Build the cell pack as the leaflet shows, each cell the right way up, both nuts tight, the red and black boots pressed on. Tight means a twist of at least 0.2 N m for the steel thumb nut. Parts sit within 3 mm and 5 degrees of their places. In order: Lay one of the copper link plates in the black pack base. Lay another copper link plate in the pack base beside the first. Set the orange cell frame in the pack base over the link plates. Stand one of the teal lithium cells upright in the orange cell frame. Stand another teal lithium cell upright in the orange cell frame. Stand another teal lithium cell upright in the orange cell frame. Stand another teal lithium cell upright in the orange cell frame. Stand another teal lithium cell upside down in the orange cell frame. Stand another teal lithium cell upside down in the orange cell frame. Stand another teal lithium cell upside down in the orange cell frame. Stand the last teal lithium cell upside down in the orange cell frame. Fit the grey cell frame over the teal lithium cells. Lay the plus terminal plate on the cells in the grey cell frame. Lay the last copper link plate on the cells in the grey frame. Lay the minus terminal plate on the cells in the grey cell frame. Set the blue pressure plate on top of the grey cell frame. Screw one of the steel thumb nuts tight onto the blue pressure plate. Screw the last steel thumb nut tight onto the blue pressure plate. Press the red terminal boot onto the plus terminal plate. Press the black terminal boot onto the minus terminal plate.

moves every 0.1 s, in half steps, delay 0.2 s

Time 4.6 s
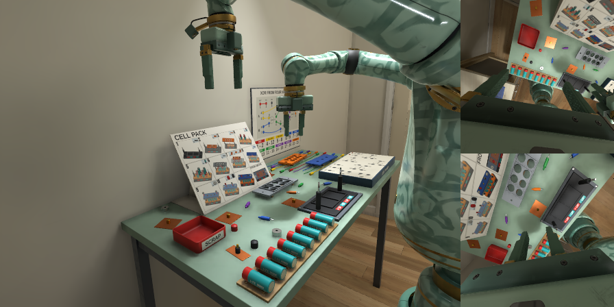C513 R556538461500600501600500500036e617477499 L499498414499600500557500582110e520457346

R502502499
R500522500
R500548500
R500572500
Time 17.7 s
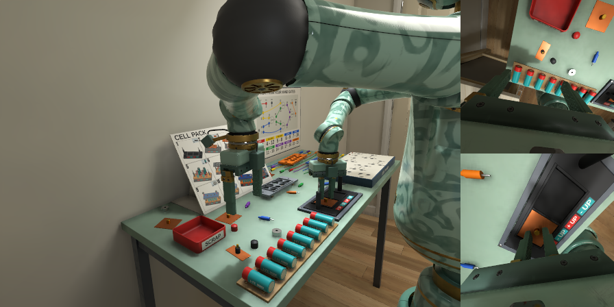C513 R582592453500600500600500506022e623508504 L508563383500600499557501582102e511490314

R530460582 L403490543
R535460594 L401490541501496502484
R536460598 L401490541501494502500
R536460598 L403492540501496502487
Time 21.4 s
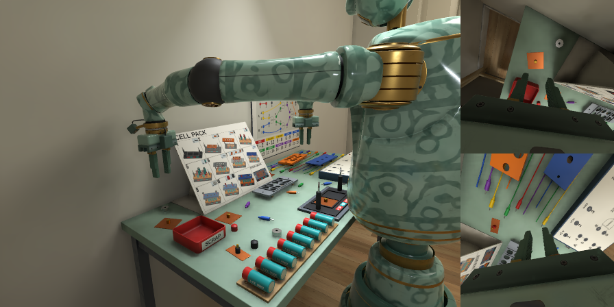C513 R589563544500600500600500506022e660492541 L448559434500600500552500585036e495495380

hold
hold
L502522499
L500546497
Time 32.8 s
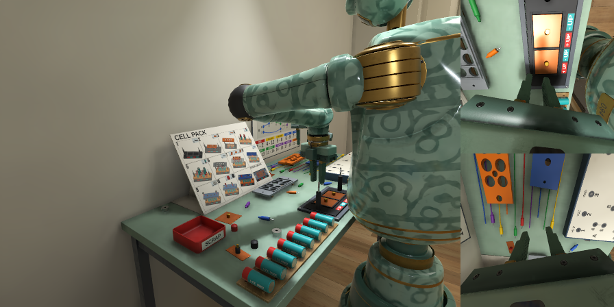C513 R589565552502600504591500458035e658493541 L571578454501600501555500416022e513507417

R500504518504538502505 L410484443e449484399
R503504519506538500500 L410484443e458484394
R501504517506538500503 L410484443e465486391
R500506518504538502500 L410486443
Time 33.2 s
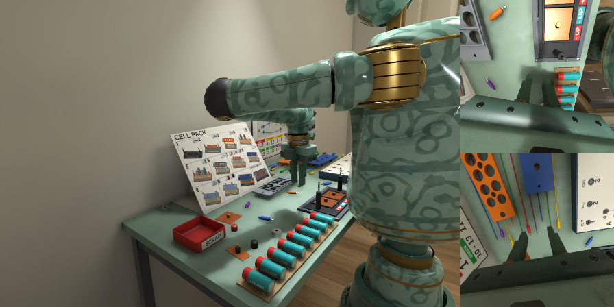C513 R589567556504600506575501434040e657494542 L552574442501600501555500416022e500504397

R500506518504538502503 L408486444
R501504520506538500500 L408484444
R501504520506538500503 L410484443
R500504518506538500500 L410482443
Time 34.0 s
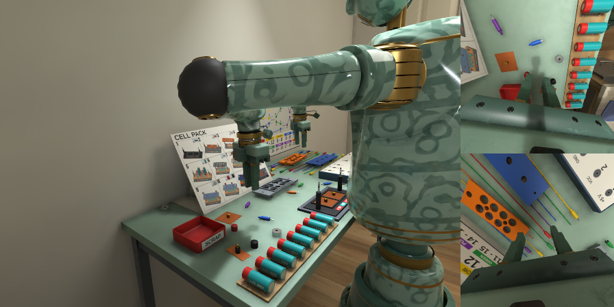C513 R589569563507599510531507405052e654495542 L515568420501600501555500416022e495499351

R500504518505538503505 L421486449
R500506518505538503500 L439488462
R501506520507538502503 L458490475501500502500
R501504520507538502500e490496501 L478494487
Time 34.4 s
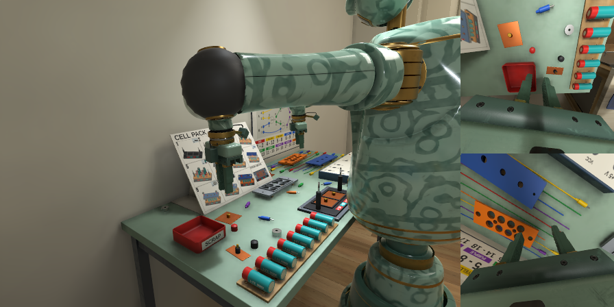C513 R589570567508599512502512401057e652496543 L497565409501600500555500416022e499498337

R501504520507538505503
R500504518507538505500 L500500500
R500506518508538504503
R501506520508538504500
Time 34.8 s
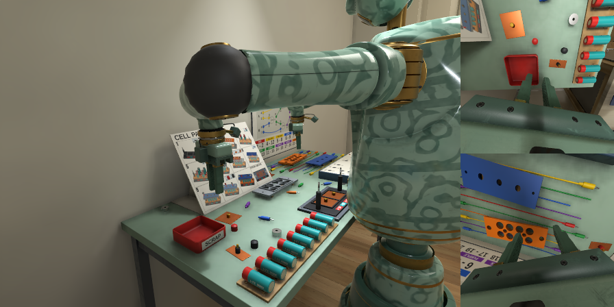C513 R589572572510599514471516406063e650496543 L491563405501600501555500416022e500498334

R501504520507538505500
R501504520507538505500
R501506517508536504505
R500504518508536504500
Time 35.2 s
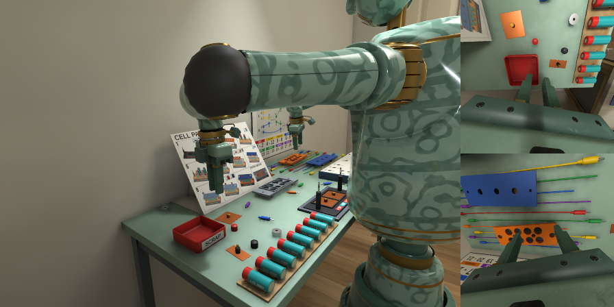C513 R589573577512598516445520419066e648498543 L491563405501600501555500416022e500498334

R500504518508538506503
R500504518508538506500
R501504520510538505503
R501504520510536505500
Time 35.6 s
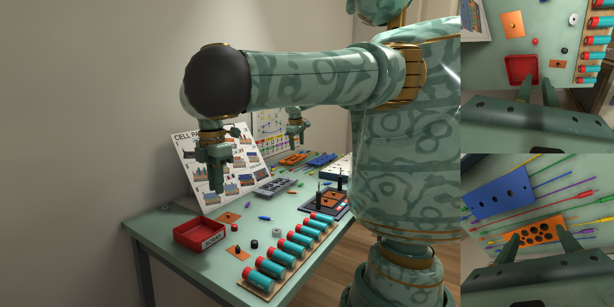C513 R589574581513598518424521439074e646499543 L491563405501600501555500416022e500498334

R501506517508536506503
R501506517508538506500
R501504520508538506503
R501504520510536505500
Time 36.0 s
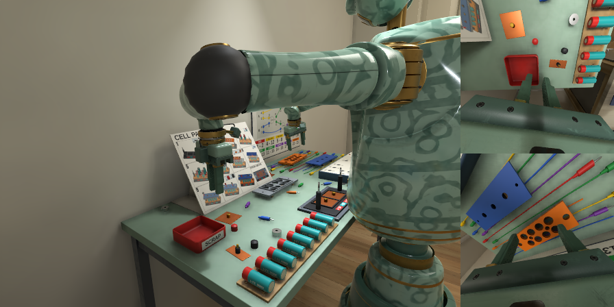C513 R590576585515597520409521463080e644501543 L491563405501600501555500416022e500498334

R500504518511536507500
R500504518509536508500
R501504520509538508505
R500504518509538508500
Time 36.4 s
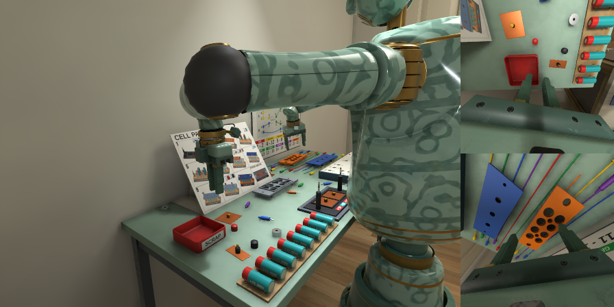C513 R590577589516596522402519491083e642502543 L491563405501600501555500416022e500498334

R500506518511536507503
R503506519511536507500
R503504519509536508503
R500504518509536508500
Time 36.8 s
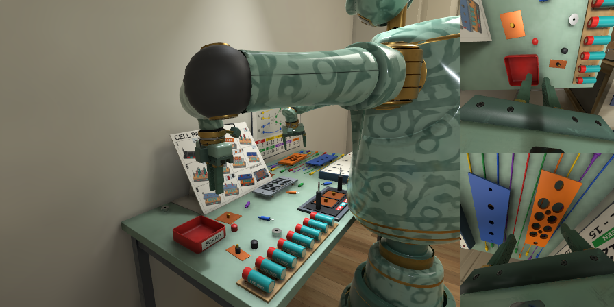C513 R590578593518595525403513519091e639504543 L491563405501600501555500416022e500498334

R500504518509536508500
R500504518509534508500
R500504516509532508503
R502510512507524505500
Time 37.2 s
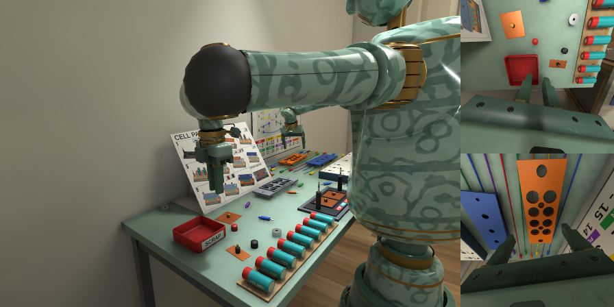C513 R590579597519595526410507543094e636506543 L491563405501600501555500416022e500498334

R502518509505516503500
R501528504504508502500
R500534500
R500526500500500500500
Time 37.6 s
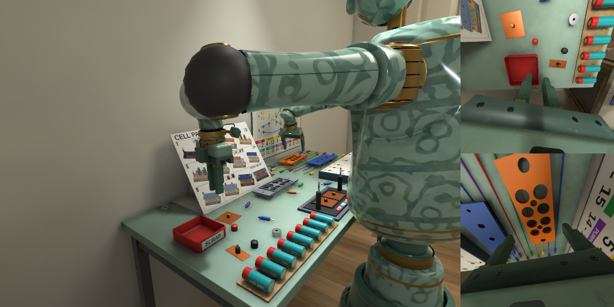C513 R590582600520594527420500560097e633508542 L491563405501600501555500416022e500498334

hold
hold
hold
hold
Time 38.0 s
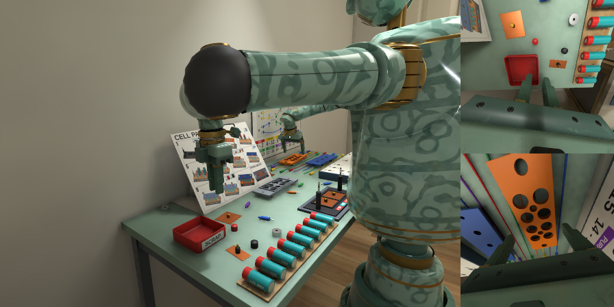C513 R590587600521594527420500560097e632511542 L491563405501600501555500416022e500498334

R497514500500500500497
R494528500500498500495
R494532500
R497528500500500500497
R500524500
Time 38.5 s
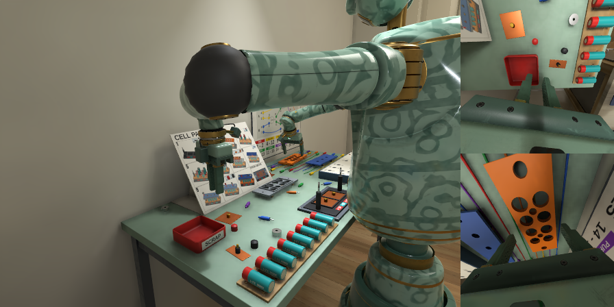C513 R589590600520594527420500560092e630513541 L491563405501600501555500416022e500498334

R500520500
R500512500
R502504499
hold
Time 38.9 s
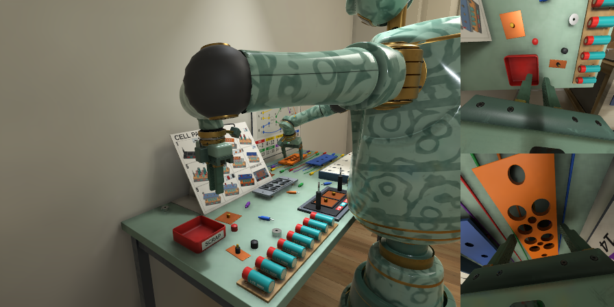C513 R589595600520594527420500560089e627516540 L491563405501600501555500416022e500498334

hold
hold
R500498500500500500460
R500498500500500500460
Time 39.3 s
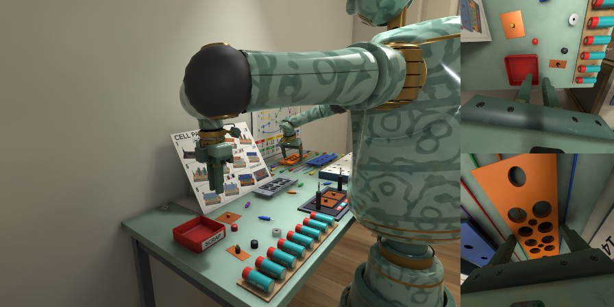C513 R589596600521594527420500560089e627517540 L491563405501600501555500416022e500498334

R500498500500500500460
R500498500500500500490
R502498499500500500490
R502498499500500500490
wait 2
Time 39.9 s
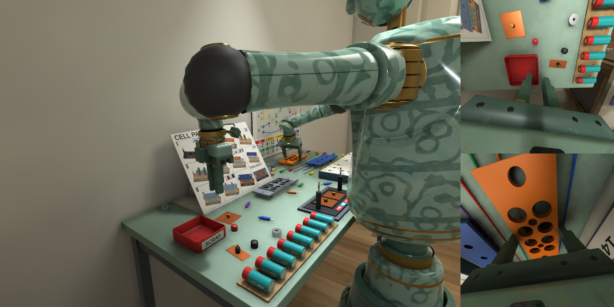C513 R589596600521594527420501560080e627517540 L491563405501600501555500416022e500498334

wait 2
R500476500
R499452496
R495434481
R488430463e532452513
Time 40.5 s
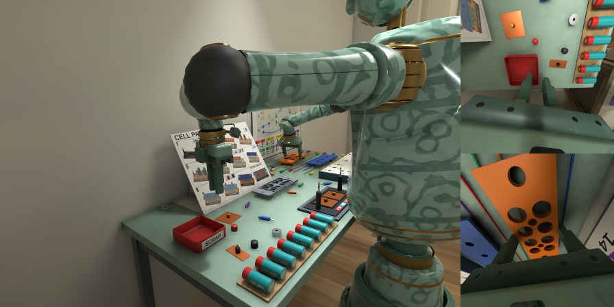C513 R589593600521594527420500560080e628516540 L491563406501600501555500416022e500498334

R477444438500502500500e525458511
R468462415e515470506
R462474402
R461478397500502500500
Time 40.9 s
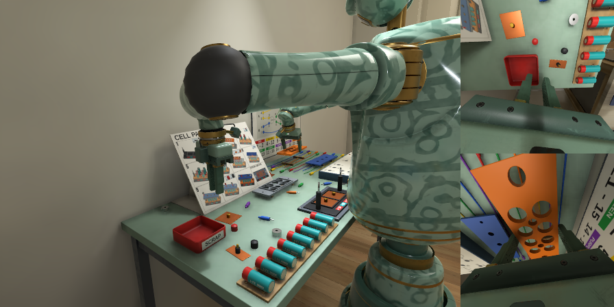C513 R585581590521594528420500560080e634507543 L491563405501600501555500416022e500498334

R459482396498504501500
R458482394
R459482396499502498500
R460480393499502498500
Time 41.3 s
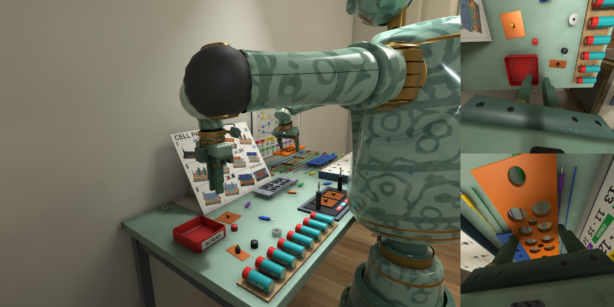C513 R576576569521594527421499562080e634503543 L491563405501600501555500416022e500498334

R460480393
R458480394498502501500
R458480394
R459480396500502500500
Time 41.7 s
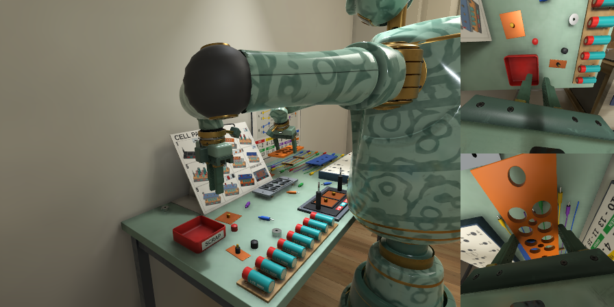C513 R568572548522594527422500562080e627502542 L491563405501600501555500416022e500498334

R459482396499504498500
R461482394
R462480396498502501500
R461480397
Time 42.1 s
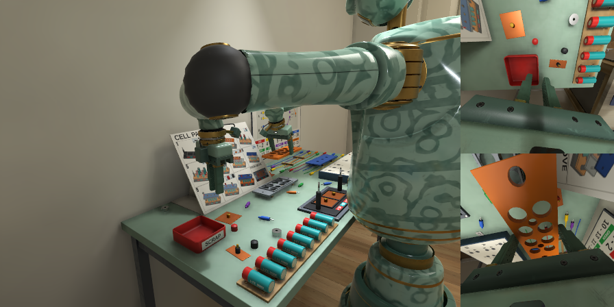C513 R559568526522594526423500564080e614501538 L491563405501600501555500416022e500498334

R459480396500504500500
R461480394500506500500
R461480397
R462480399
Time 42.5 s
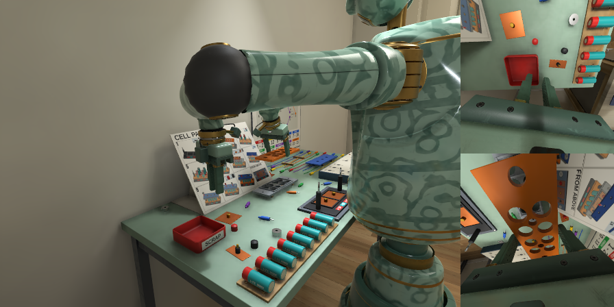C513 R550564504523594526425500566080e599501531 L491563405501600501555500416022e500498334

R464482405
R468484412
R475486433
R484490456
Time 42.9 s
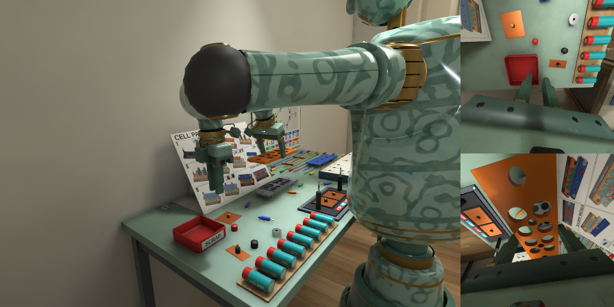C513 R541560483523594526426500567080e584500519 L491563405501600501555500416022e500498334

R492494478
hold
hold
hold
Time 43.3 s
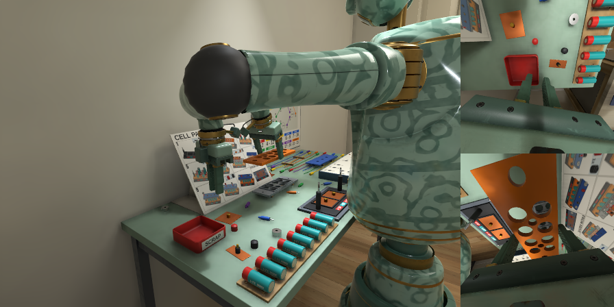C513 R538559475523594526426500567080e578500511 L491563405501600501555500416022e500498334

hold
B499500500
B493498500
B481494500
B467490500
B455486500
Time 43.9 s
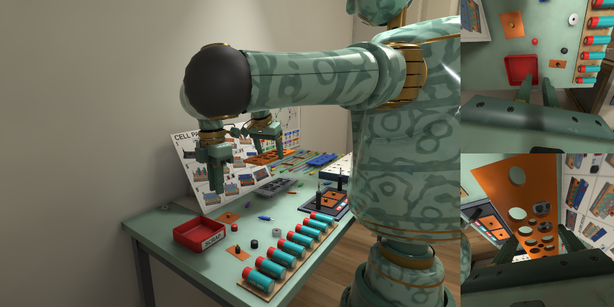C513 R538559475523594525425500567080e579500510 L491564405501600501555500416022e501498334

R507496496 B447484500
B442483501
B442482501
B444483500
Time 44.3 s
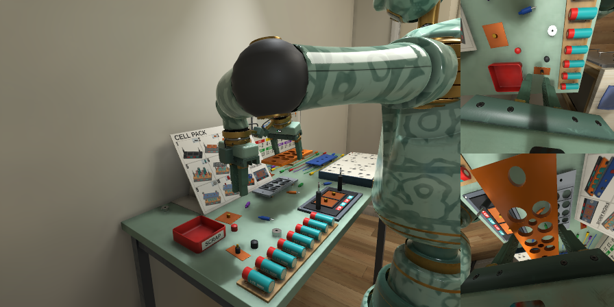C513 R556559469523594526425500567080e596500505 L509563399501600501555500416022e519498328

B450485500
B459488500
B471491501
B485495500
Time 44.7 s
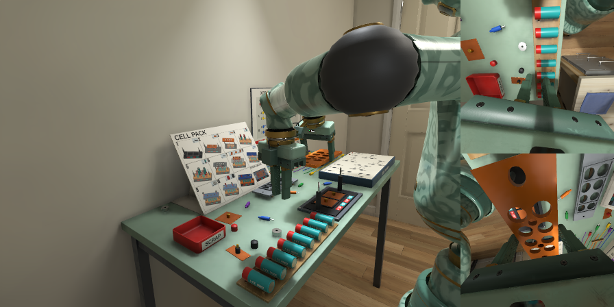C513 R580559461522594526425500567080e620500497 L533563391500600501555500416022e542498320

hold
hold
hold
hold
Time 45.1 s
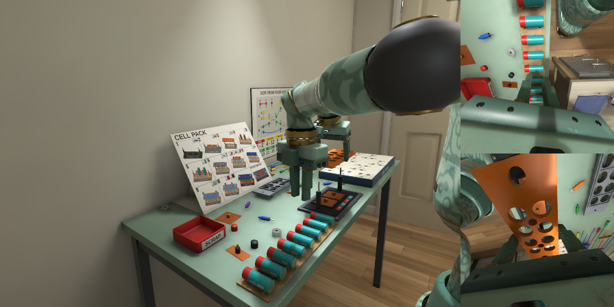C513 R588559458522594526425499567080e628500494 L541563388500600501555501417022e550498317

hold
hold
hold
hold
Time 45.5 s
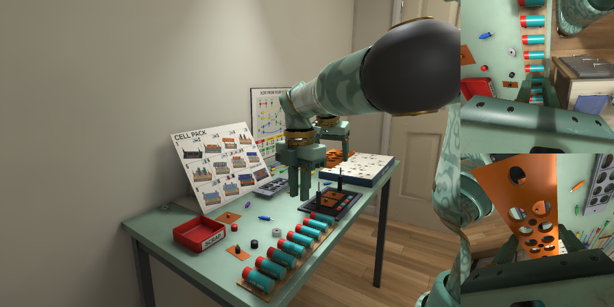C513 R588559458522594526425500567080e627500494 L541563389501600501555500416022e550498318

hold
R501514502
R500530503500502500500
R501540502
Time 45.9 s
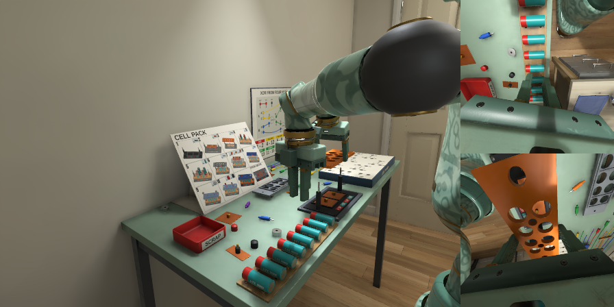C513 R588559458523594526425500567080e627500494 L540563389501600501555500416022e550498318

R501540502
R500534500
R500524500
R502514499
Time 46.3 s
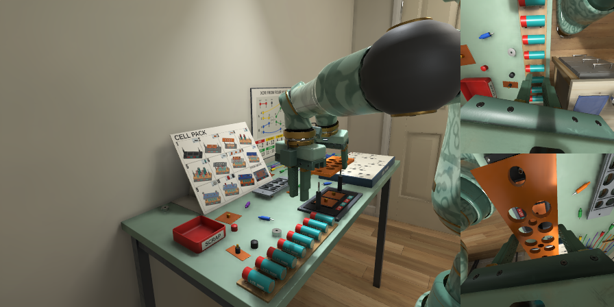C513 R588567459523594525426500567080e627505494 L540563389501600501555500416022e550498318

hold
hold
hold
hold
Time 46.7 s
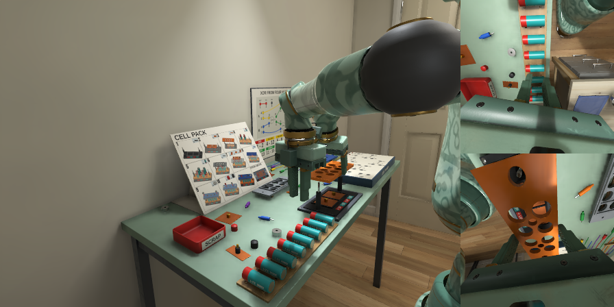C513 R588570459523594525426500567080e628508494 L540563389501600501555500416022e550498318

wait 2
R501518502499498498500
R503536503
R503544503
R501536502
R502520499
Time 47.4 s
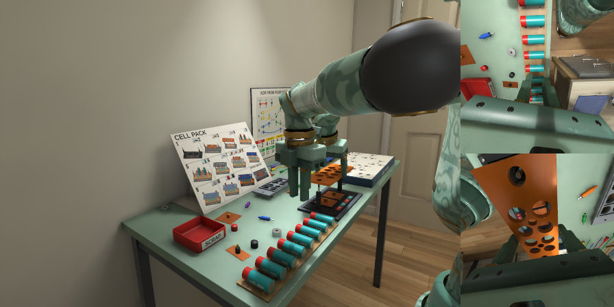C513 R588574459523594525425501567080e628510493 L540563389501600501555500416022e550498318

hold
hold
hold
hold
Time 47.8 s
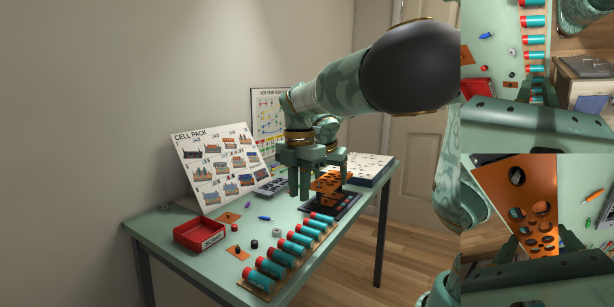C513 R588580459523594525425501567080e628514493 L540563389501600501555500416022e550498318

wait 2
R500500500
R502502499
R500504497
hold
R500502500
R501502502
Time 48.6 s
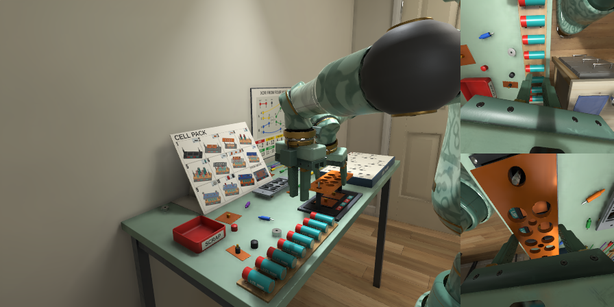C513 R588580459523594525425501567080e628514493 L540563389501600501555500416022e550498318

R501504502
R502504499
R502504499
R502506499
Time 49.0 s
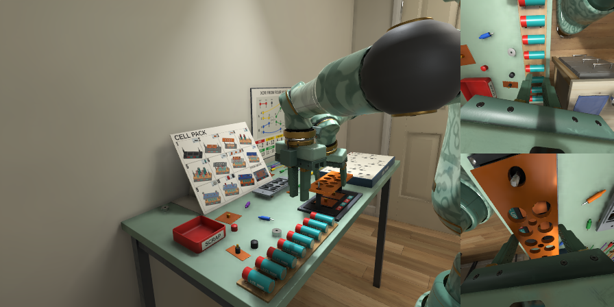C513 R588581459523594525425501567080e628514493 L540563389501600501555500416022e550498318

R500508500
R500510500
R502510499
R502508499
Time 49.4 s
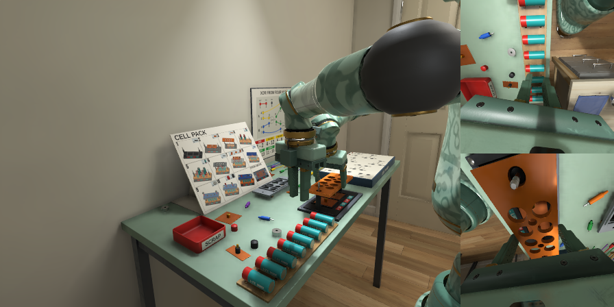C513 R588583459523594525425501567080e628515492 L540563389501600501555500416022e550498318

R500508500
R500510500e499496498
R501510502e497494500
R500508500
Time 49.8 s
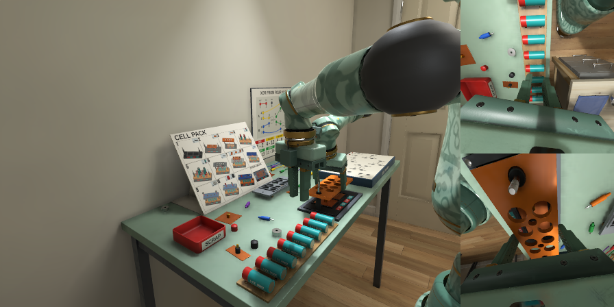C513 R588585459523594525425501567080e628517492 L540563389501600501555500416022e550498318

R502508499
R502508499
R502508499
R500508500
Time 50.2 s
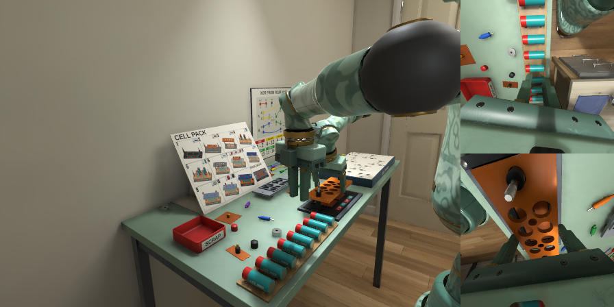C513 R588587459523594525425501567080e628517491 L540563389501600501555500416022e550498318

R500510500
R500510500
R502508499
R502508499
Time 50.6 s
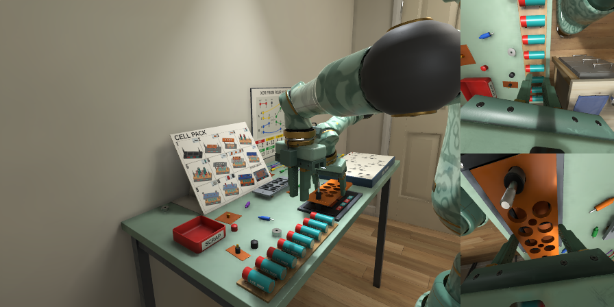C513 R588590459523594525425501567080e628518491 L540563389501600501555500416022e550498318

R502510499
R501510502
R500508500
R500508500
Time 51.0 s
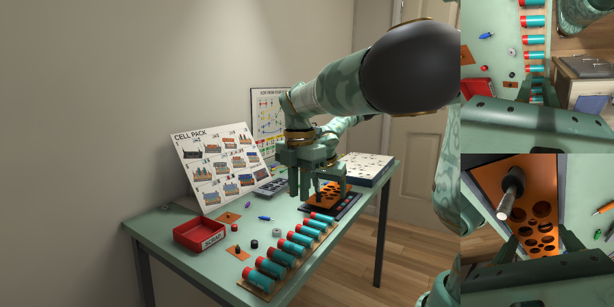C513 R588592459523594525425501567080e628520490 L540563389501600501555500416022e550498318

R502508499
R502506499
hold
R500502500
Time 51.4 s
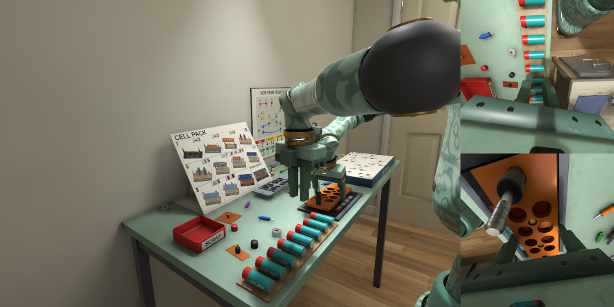C513 R588594459523594525425501567080e628521490 L540563389501600501555500416022e550498318

hold
hold
R500498500
hold
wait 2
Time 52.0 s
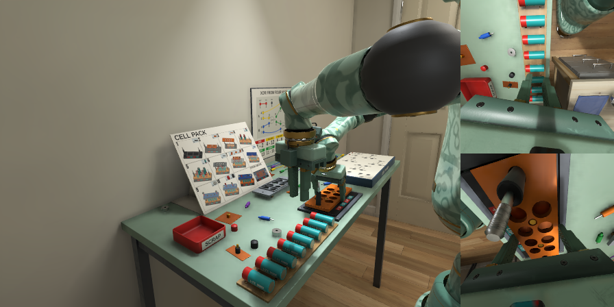C513 R588594459523594525425501567080e628521489 L540563389501600501555500416022e550498318

R502500499500500500512
hold
hold
R501486502 L496502495499506498500
R503468503 L491504492497514497503
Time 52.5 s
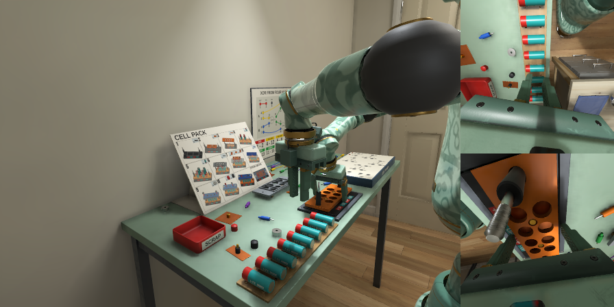C513 R588595459523594525425501567092e628521489 L540563389501600501555500416022e550498318

R509458511498500501500 L481508487499522496500
R519460523495500504500 L475512482499528493500
R533464543494500505500 L470514480496534493500
R544466562492500506500 L470514480496536493503
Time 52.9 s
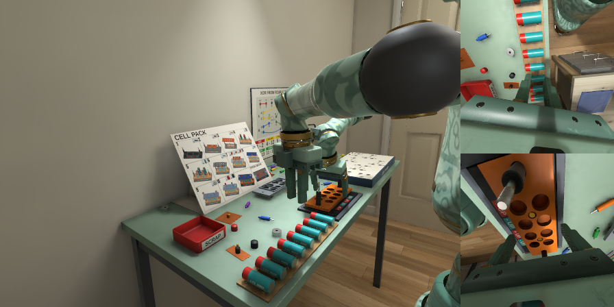C513 R588589460523594525425501567092e629518492 L538564387503600499547498412025e550499317

R552468571489500509500 L469514479496536493500
R556466576489500509500 L468514477498536491500
R556466576489500509500 L468516477498538491500
R556466576491500508500 L468516477498538491503
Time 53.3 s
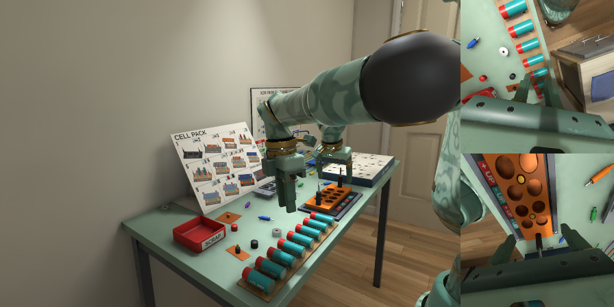C513 R597582471517597519425500566092e641514507 L532568383509600496523494403028e550501318

R556466576491500508500 L468514477498536491500
R556466576488500507500 L469514479498536491500
R556466576489500509500 L469514479499536490500
R556466576489500509500 L469514479499536490504
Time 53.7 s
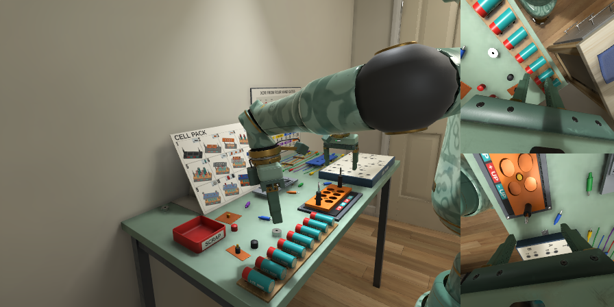C513 R609575487510599512425500566092e663509521 L524571378514599491495491400031e549503320

R553466570489500509500 L468514477499536490500
R548470564489500509500 L469516476501536489500
R538476552492500506500 L468514477501536489500
R527484535 L468514477501536489503
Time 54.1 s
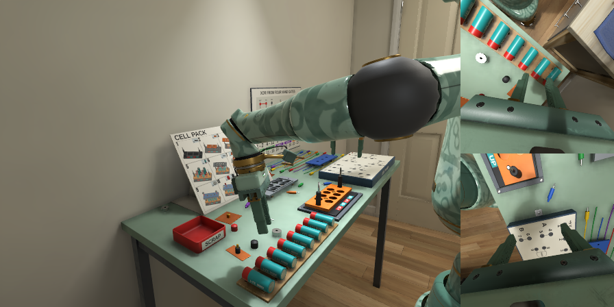C513 R621567503503600503425500566092e687505527 L518574374519597485468492406035e548506324

R514492520 L469514479501534489500
R505496506 L472514479501530489500
L479518484501524492500
L484524490499518496500
